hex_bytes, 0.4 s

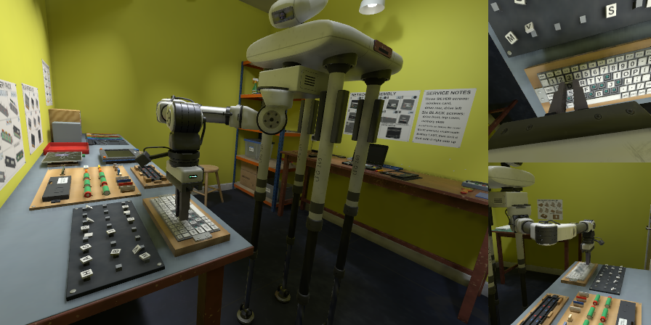R -130 240 493, -1 100 -1, -58 0 82, 14. Base. Camera 284, 2 21 98, 100 -8 0

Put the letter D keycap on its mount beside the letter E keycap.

6FA8828B680D7F27E2EB1800800800
